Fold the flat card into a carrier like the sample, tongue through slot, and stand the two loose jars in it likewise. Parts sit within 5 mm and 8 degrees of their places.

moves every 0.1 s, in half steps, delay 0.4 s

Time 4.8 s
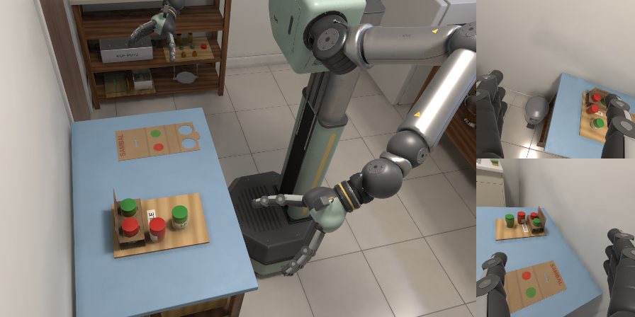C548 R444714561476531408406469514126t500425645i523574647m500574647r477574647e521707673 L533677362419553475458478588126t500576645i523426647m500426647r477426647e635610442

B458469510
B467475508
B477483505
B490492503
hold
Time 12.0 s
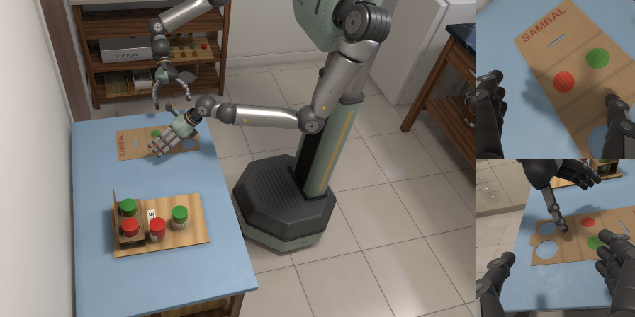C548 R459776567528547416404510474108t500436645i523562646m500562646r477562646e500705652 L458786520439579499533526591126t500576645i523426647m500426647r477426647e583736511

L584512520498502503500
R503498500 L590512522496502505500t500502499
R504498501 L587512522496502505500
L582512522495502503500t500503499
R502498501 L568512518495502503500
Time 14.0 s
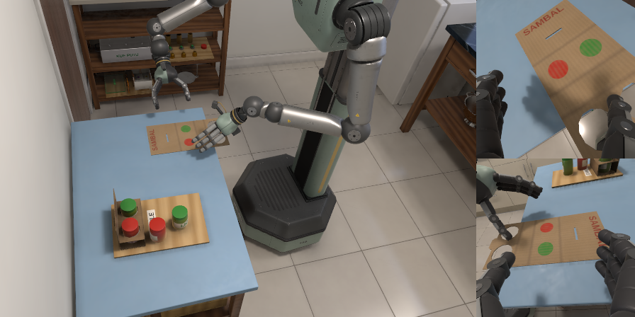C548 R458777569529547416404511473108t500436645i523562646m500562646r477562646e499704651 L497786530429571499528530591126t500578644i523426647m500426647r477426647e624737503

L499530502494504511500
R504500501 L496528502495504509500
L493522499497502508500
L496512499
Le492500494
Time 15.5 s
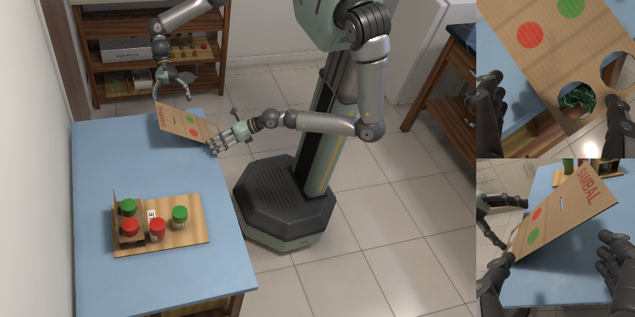C548 R459777569529547416404510473108t500436645i523562646m500562646r477562646e499704651 L507795534418558498526539588126t500576645i523426647m500426647r477426647e633734504

R518522468501500498500
R525530456
R522530453
R517528462
R507520475
R501518486
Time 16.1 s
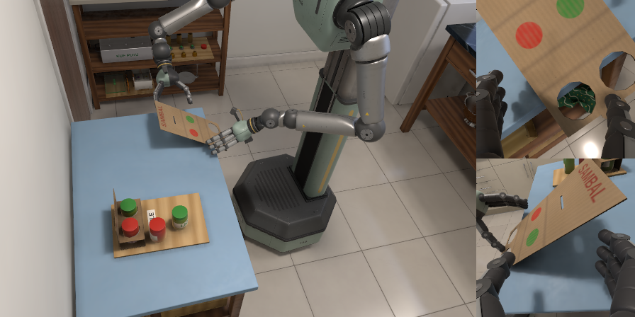C548 R461780566529547416404511473108t500436645i523562646m500562646r477562646e499705648 L507795534418558498526540588126t500576645i523426647m500426647r477426647e633734504

R496514492499500502500
R492506497497500508500 L502498501499502502500
R496504499497500513500 L502496501499504502500
R496506502497500513500 L504492501
R496508502497502513500 L506488502
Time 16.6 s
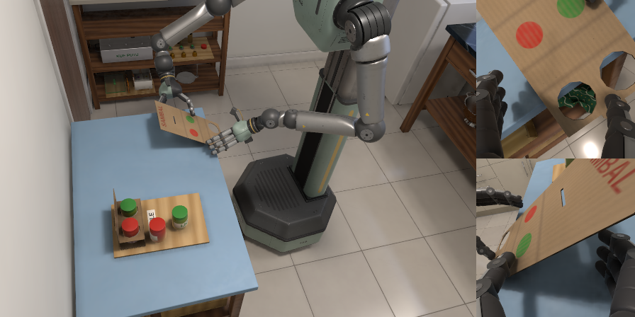C548 R464787557529547417404511473108t500436645i523562646m500562646r477562646e500706636 L507795534418558498526539588126t500576645i523426647m500426647r477426647e633734504

R498508499495502519500 L509486502500500503500
R499506502493500525500 L512486501499500504500
R500506503492500529500 L523484506499500507500
R502508504492502529500t500502501 L538486510500500510500
R503508505492502529500 L550492511500498510500t500499500
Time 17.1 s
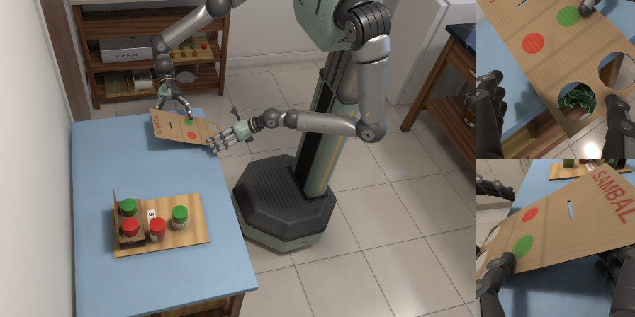C548 R461790556525547415404501473108t500436645i523562646m500562646r477562646e500707636 L507793534418557500528540588126t500576645i523426647m500426647r477426647e634734503

R505506504494500531500 L551500512500498510500
R508506503494500531500t500503501 L536520506503498510500
R509508505494502531500 L517536498505498509500t500501500
R505508504495502522500 L502528497
R500512503500500513500t500502500 L498510499502498501500
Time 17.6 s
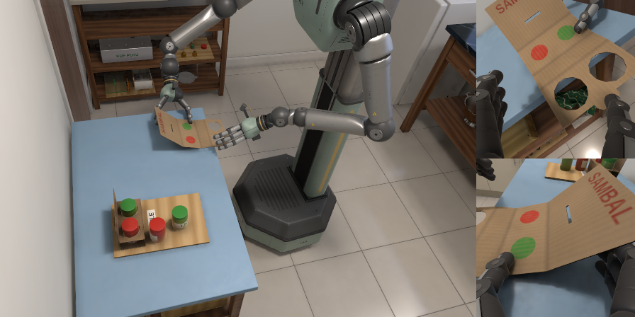C548 R461791556514545412406478474109t500435645i523562646m500562646r477562646e507715648 L515790536414552500525541588126t500575645i523426647m500426647r477426647e641731503

hold
hold
Ri500500501
hold
Rt500502501i500499501
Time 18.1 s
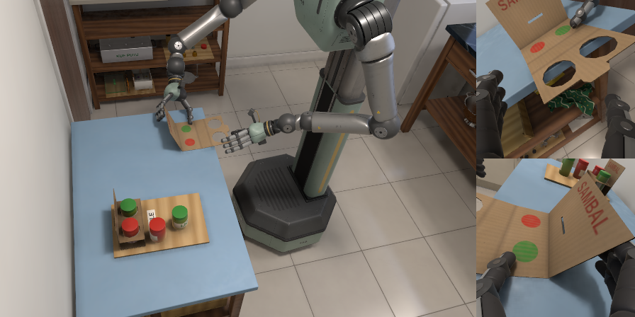C548 R463790557508542410411462475107t500437645i523562646m500562646r477562646e512718655 L519795536411546499521541589126t500576645i523426647m500426647r477426647e644731505

L498500499
hold
Ri500498500
hold
Ri500498500
L488496499503498500500
L468492492506496499500
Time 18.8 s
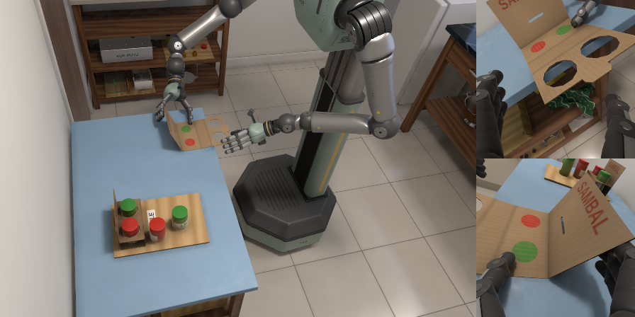C548 R463790557508542410411463475108t500436645i523563647m500562646r477562646e512718655 L519795536412547499521541589126t500576645i523426647m500426647r477426647e644731505

L460474489506496499500
L469448491503496500500e490500487
L479430494503498500500
L481426492504498498500
L472428491505498497500
L463434489505496494500
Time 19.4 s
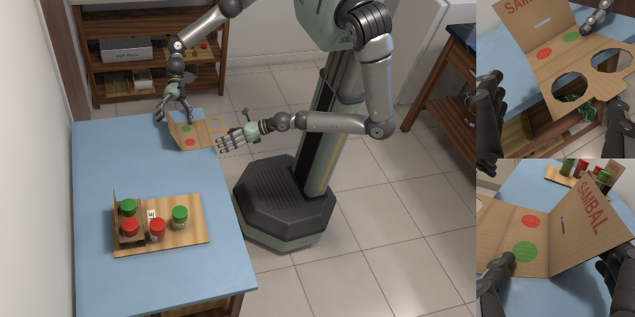C548 R463790557508542410411463475108t500436645i523562647m500562646r477562646e512718655 L513791534412547498518538591126t500576645i523426647m500426647r477426647e641732505

L452442483509494492500t500499500
L442454480515492491500
L435466476517490491500
L431480474517488491500e434516496
L430494473519486489500
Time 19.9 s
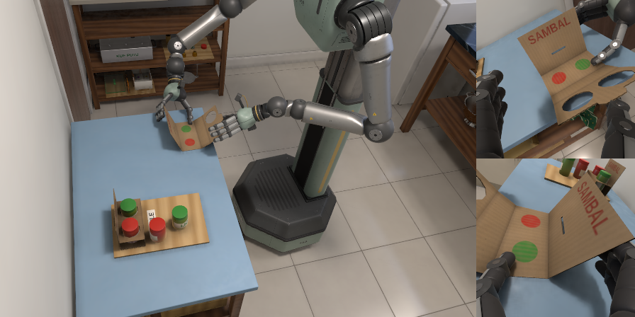C548 R463790557508542410411462475108t500436645i523562647m500562646r477562646e512718655 L505773532414550498517533593126t500576645i523426647m500426647r477426647e639732502

L430508476520486488500
L436526478523484487500
L446542481524482486500t500498501
R502514501 L460548486520484488500
L472544491513488490500
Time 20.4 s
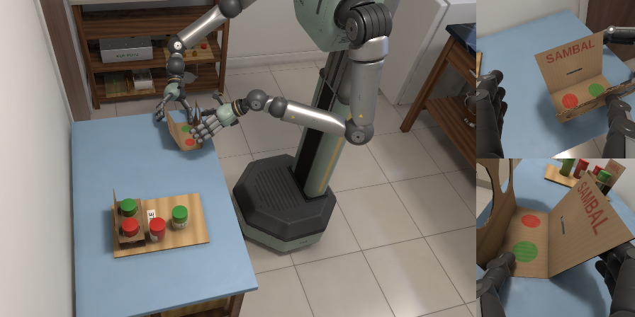C548 R463790557508542410411463475108t500436645i523562647m500562646r477562646e512718655 L487767525419558498509515598126t500576644i523426647m500426647r477426647e623736501

Rt500499500 L485540493506494492500
Rt500498500 L491534495502498494500e482498501
L495532496
Rt500497499i500500499 L498528499t500499501
Rt500496499 L500522500
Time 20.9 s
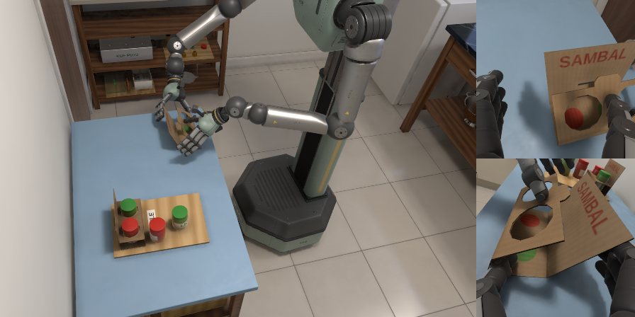C548 R462790557508542410411462475105t500439646i523562647m500562646r477562646e512718655 L476778521425566499496497600126t500576645i523426647m500426647r477426647e609739509

hold
Rt500495499 L502508501497500498500
Ri500500501 Lt500498501
Rt500494499
L502508501
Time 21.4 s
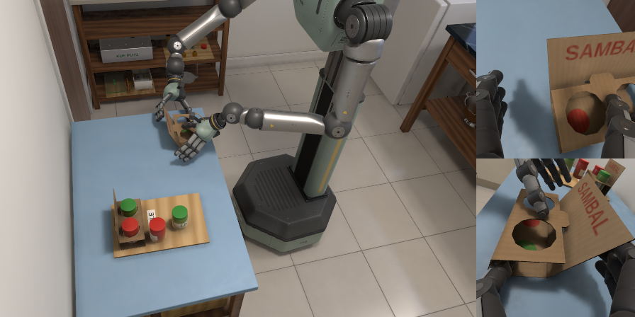C548 R462790557507543410411462475105t500439645i523562646m500562646r477562646e512718655 L475784520426567500496495600126t500576645i523426647m500426647r477426647e607739510

Rt500494499 L506510502t500498501
Rt500494499 L508510503
Rt500493499i500498501 L508510503
L508510503t500498501
Rt500493499 L510510503
Lt500498500
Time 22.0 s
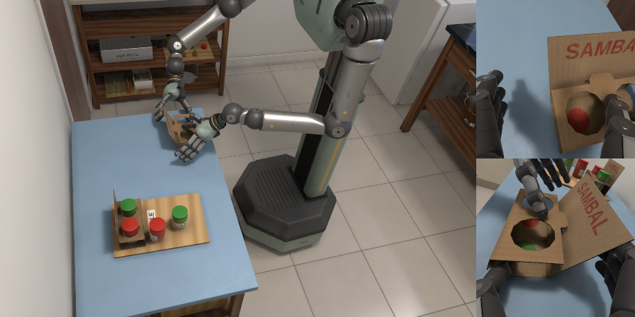C548 R462790557507542410411462475106t500438645i523563646m500562646r477562646e512718655 L475785521427568501496495600126t500576645i523426647m500426647r477426647e607739510

Rt500493498 L507506501496500499500t500499500
Ri500499500
Rt500492498 Lt500499500
hold
L507504501t500499500
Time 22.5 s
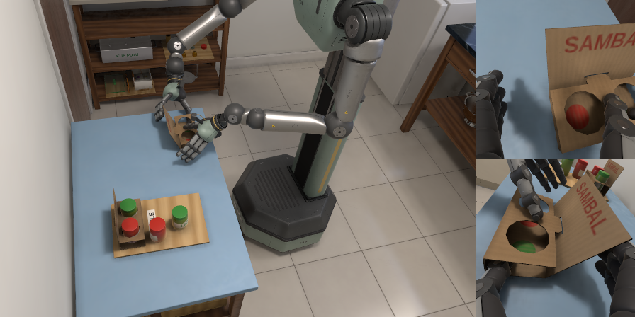C548 R462790557507542410411462475107t500438645i523562647m500562646r477562646e512718655 L476786521426568500495495600126t500575646i523426647m500426647r477426647e608739510

Rt500492498 L510504503
Ri500500499 L512502501
Rt500491498 L507500501
hold
hold
hold
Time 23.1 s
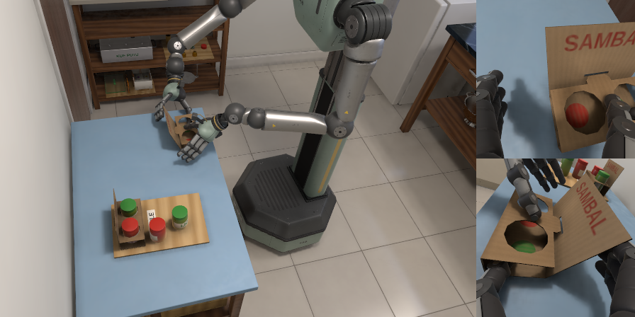C548 R462790556507542410411461475107t500437645i523561647m500562646r477562646e512718655 L477786521427568499495496600126t500575645i523426647m500426647r477426647e609740510

Rt500491498 Lt500500501
L500498500
Ri500501500 L500496500
Rt500490498 L500494500t500500499
Ri500501501 L500492500t500500499
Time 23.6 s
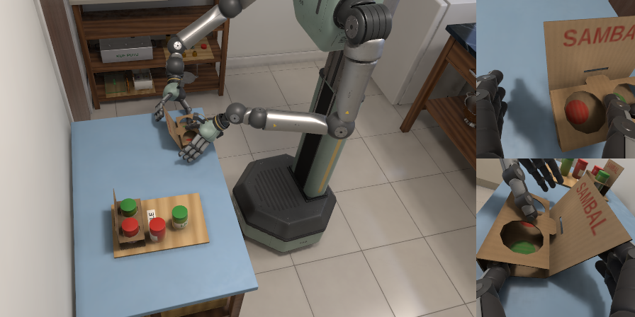C548 R462790556507542410411461475107t500437645i523561646m500562646r477562646e512718655 L478786522427568499495497600126t500575645i523426647m500426647r477426647e610739510

hold
hold
hold
Ri500489502m500487502r500487502
Ri500487502m500486502r500486502 Lt500501500
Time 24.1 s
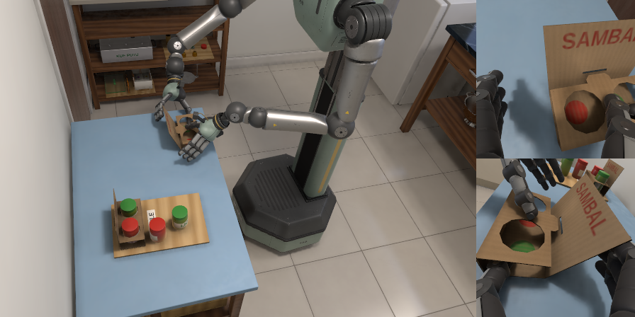C548 R462790556507542410411461475107t500437645i523563646m500562646r477562646e512718655 L478785522427568499496497600126t500575645i523426647m500426647r477426647e610739510

Ri500490502m500486502r500486502
Ri501500500m500486501r500486501
Rt500490498i501506499m500486500r500486500
Rt500489497i501507498m500486499r500486499
Rt500491498i500495501m500486499r500486499
Ri500489501m500486498r500486498 Lt500499500
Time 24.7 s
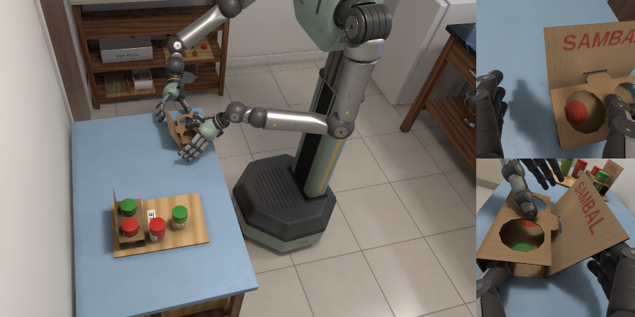C548 R462790556507542410411461475096t500436645i523554648m500550648r477550648e512718655 L478785522427568499496497600126t500576645i523426647m500426647r477426647e609739510

Ri500490501m500487498r500487497
Lt500499501
hold
hold
Ri500494499m500493501r500494501
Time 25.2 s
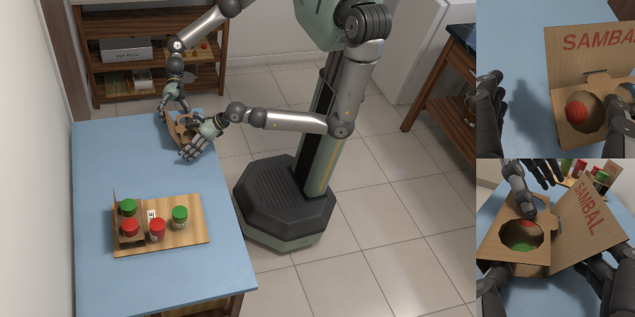C548 R462790556507542410411461475075t500436646i523554648m500530648r477530648e512718655 L478785522427568499496497600126t500576645i523426647m500426647r477426647e609739510

Ri500486500m500488497r500487496
Rm500487495
Rm500488495r500488495
Rm500492497r500488494
Rr500489495 Lt500500499
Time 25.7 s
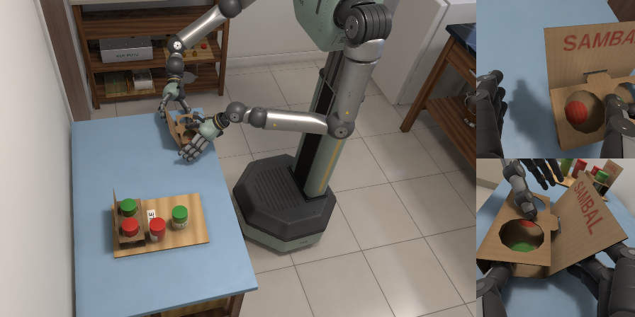C548 R462790556507542410411461475067t500437646i523549648m500521646r477520645e512718655 L478785522427568499496497600126t500576645i523426647m500426647r477426647e609739510

Rr500490496
Rr500491496
hold
Rr500492496
Rm500496498r500490494
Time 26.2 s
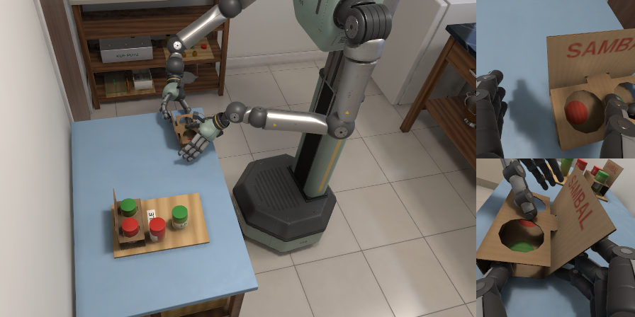C548 R462790556507542410411461475057t500437646i523536648m500512644r477502638e512718655 L478785522427568499496497600126t500575645i523426647m500426647r477426647e610739510

Rm500494497r500490493
Rm500494497r500490492 Lt500499501
Rm500495498r500490492
Rr500490492
hold
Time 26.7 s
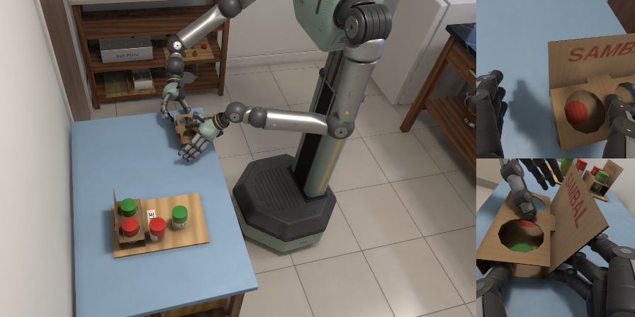C548 R461790556507542410411461475055t500436646i523536648m500509643r477496637e512718655 L478785522427568499496497600126t500576644i523426647m500426647r477426647e609739510

Rt500501500i500505498m500509504r500507505
Rt500501500m500512505r500511507
Rm500512505r500511507
Rt500497500m500512504r500512506
Rm500511503r500512506 L498500499
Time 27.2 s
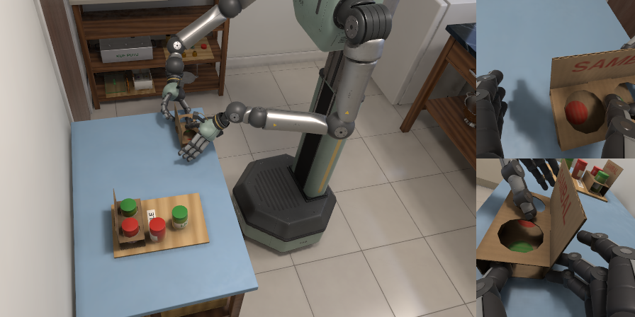C548 R461790556507542410411461475049t500435646i523536648m500502640r477492633e512718655 L478785522427568499496497600126t500576645i523426647m500426647r477426647e610739510

Rm500511502r500512505
Rt500496499m500510501r500512504
Rm500509500r500510502
Rm500509500r500510501
Rm500509500r500509501
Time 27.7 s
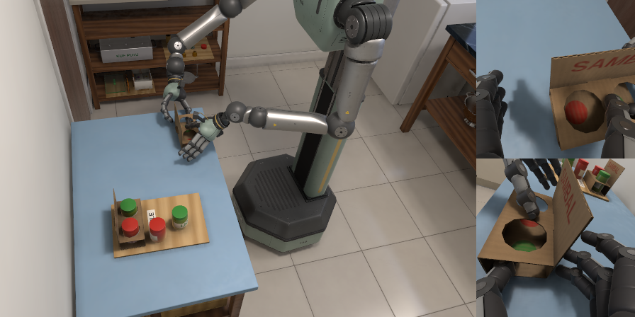C548 R462790557507542410411461475061t500440647i523541646m500518646r477507643e512718655 L478785522427568499496497600126t500576645i523426647m500426647r477426647e609739510

Rm500509499r500510500
Rm500509499r500510500
Rr500510500
R503512502r500510500 L503496500t500498500i500502500m500502500r500502500
R502500504r500509500 L512480497500498500500t500494500i500506500m500506500r500506500
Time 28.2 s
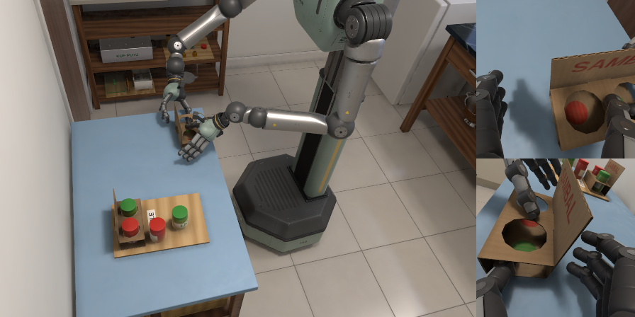C548 R462790557507543410411461475074t500440646i523541646m500532647r477523647e512718655 L478785522427568499496497600126t500576645i523426647m500426647r477426647e609739510

R497490510 L523462487500494497500t500491500i500509500m500509500r500509500
R491484528 L533446465499486494500t500490500i500510500m500510500r500510500e521496486
R488482544r500502500 L539438441501480493500t500490500i500510500m500510500r500510500e521496486
R489484555498502499500 L541434425502476491500t500492500i500510500m500510500r500510500e516498492
R494482559496504492500 L536438416503474490500t500493500i500511500m500511500r500511500e505500507
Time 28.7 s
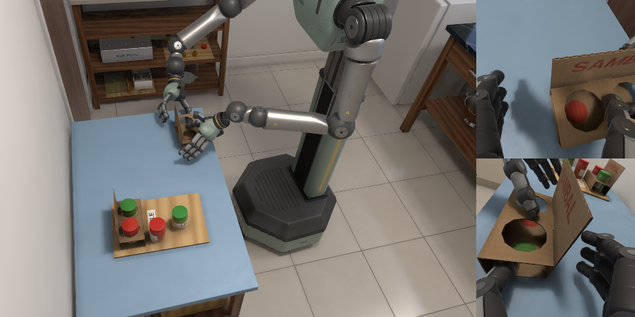C548 R462790557507543410411461475083t500440646i523541646m500541646r477537647e512718656 L479783521427568499495497600126t500573645i523429647m500429647r477429647e610739510

R505478562494510482500r500501500 L517456404503476490500t500494500i500511500m500511500r500511500e484504520
R512476566494514472500 L499478392502478491500t500494499i500511500m500511500r500511500
R517476569492514468500e525494555 L488492383501480493500t500493499i500504500m500504500r500504500
R516476564492512471500 L480500383501482493500t500492499i500504500m500504500r500504500
R515480552494512475500 L479504381502482491500t500491500i500503500m500503500r500503500
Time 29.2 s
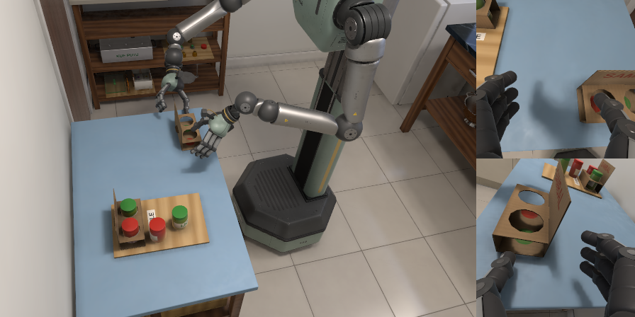C548 R459786569506542409411462477087t500436646i523541646m500541646r477540647e513716665 L488767505433573487477497597098t500560646i523444647m500444647r477444647e616739508

R512482537495510481500 L480502380501482493500t500500501i500502500m500502500r500502500
R508490519 L480502380501482493500t500492501i500507500m500507500r500507500e439482455
R505496504 L480504383501482493500t500499500i500501500m500501500r500501500
L483504390501484493500t500496499
L486502405499486494500t500493499i500502500m500502500r500502500
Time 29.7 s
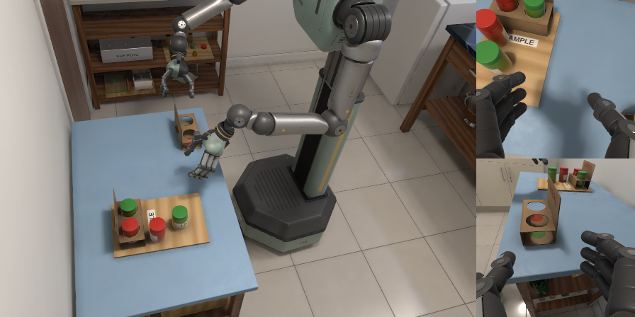C548 R462780585504536407402485490087t500436646i523541646m500541646r477541647e520715679 L486766474443579477459497591079t500551645i523454647m500454647r477454647e602740513

L490500431500490497500t500486498i500507499m500507499r500507499
L495498455500492497500t500499500i500499500m500499500r500499500
L498498480t500503500
L501498496
hold
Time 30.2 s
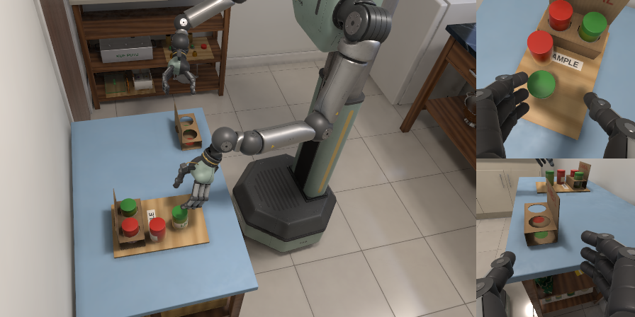C548 R463779588503535406401489493087t500436646i523541646m500541646r477541647e522715681 L481767444452583470446499584071t500546645i523457647m500457647r477457647e588734501

hold
hold
hold
L503498500
hold
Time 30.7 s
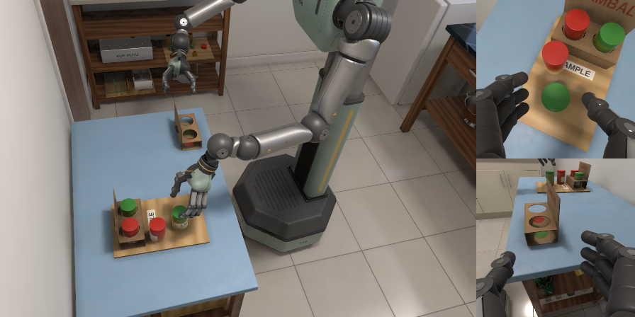C548 R463779588503534406401489493087t500436646i523541646m500541646r477541647e522715681 L480767438454583469443500582070t500544645i523456647m500456647r477456647e585732498

L504498501
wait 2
L501502498t500499500
L500518500t500496500i500503500m500503500r500503500
L497534500t500493500i500507500m500507500r500507500
L500538500t500490500i500510500m500510500r500510500
L500534500t500488500i500512500m500512500r500512500
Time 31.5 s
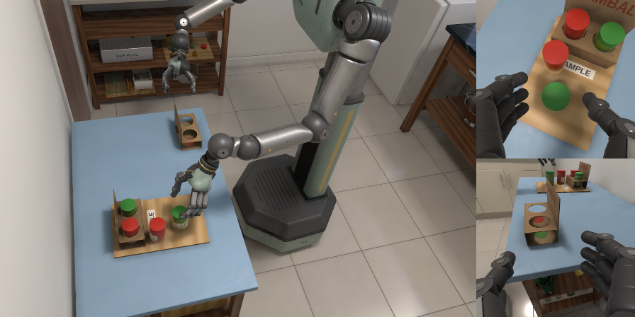C548 R463779588503534406401489493087t500436646i523541646m500541646r477541647e522715681 L481767438454583468443500582071t500545645i523456647m500456647r477456647e585732498

L502530501t500488500i500512500m500512500r500512500
L503526500t500498500i500501500m500501500r500501500e503496490
L503516500t500493499i500504499m500504499r500504499
Lt500488497i500505498m500506498r500505498
Lt500484496i500508498m500509498r500508498
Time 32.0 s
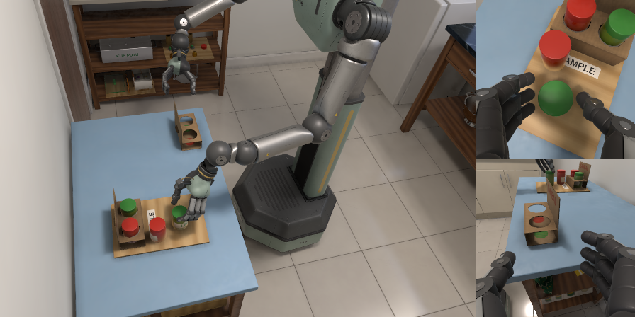C548 R463779588503534406401489493087t500436646i523541646m500541646r477541647e522715681 L480776438454583468443500582050t500535645i523467647m500467647r477467647e586732497

Lt500486496m500510498
Lt500486497i500505500m500513498r500507499
Lr500508499
hold
Lt500486496m500514497
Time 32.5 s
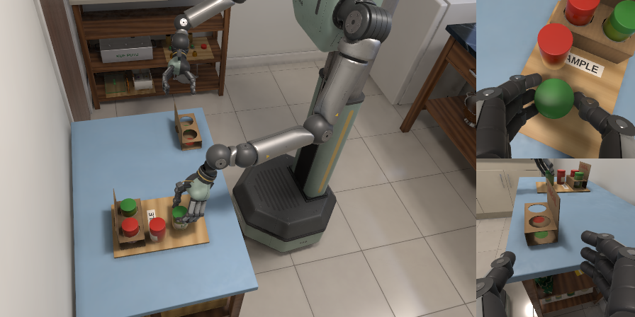C548 R463779588503534406401489493087t500436646i523541646m500541646r477541647e522715681 L480779438454583468443500582044t500530644i523475645m500468647r477472646e587732496

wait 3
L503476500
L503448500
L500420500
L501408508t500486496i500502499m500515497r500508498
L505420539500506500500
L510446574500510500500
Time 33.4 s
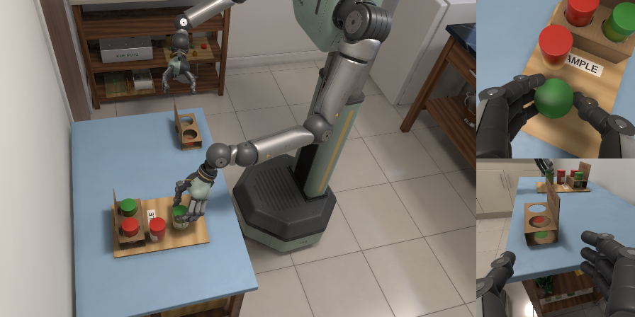C548 R463779588503534406401489493087t500436646i523541646m500541646r477541647e522715681 L480776438454583468443500582043t500529645i523478646m500468647r477472646e587732496

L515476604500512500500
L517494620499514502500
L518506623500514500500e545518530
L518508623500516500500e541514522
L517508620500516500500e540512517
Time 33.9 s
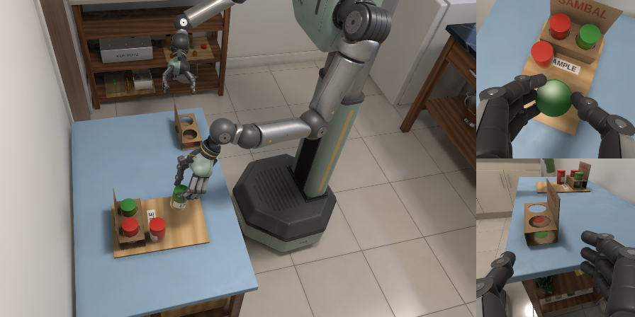C548 R463779588503534406401489493087t500436646i523541646m500541646r477541647e522715681 L481758449453583471447500585042t500528644i523480645m500468647r477474646e584734503

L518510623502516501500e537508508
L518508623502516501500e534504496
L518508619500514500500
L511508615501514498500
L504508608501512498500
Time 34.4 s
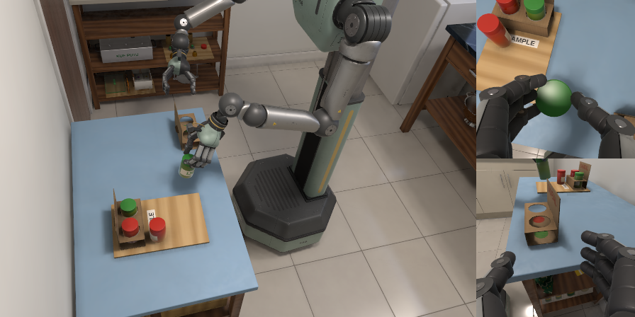C548 R463779588503534406401489493087t500436646i523541646m500541646r477541647e522715681 L484760483449583477459500591042t500528644i523480645m500468647r477474646e596739511

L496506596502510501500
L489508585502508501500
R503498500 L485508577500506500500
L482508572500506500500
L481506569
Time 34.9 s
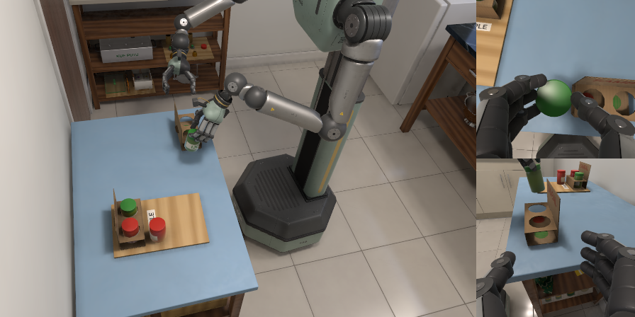C548 R463779588503534406401489493087t500436646i523541646m500541646r477541647e522715681 L486762515447583484471500596042t500528644i523480645m500468647r477474646e601738506

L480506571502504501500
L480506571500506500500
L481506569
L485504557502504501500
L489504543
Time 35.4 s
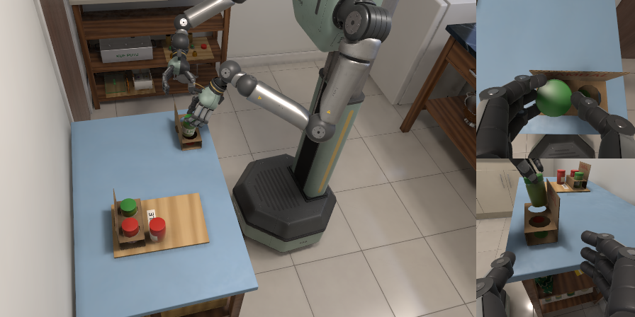C548 R463779588503534406401489493087t500436646i523541646m500541646r477541647e522715681 L480765535446583486476500597042t500528644i523480645m500468647r477474646e590735500

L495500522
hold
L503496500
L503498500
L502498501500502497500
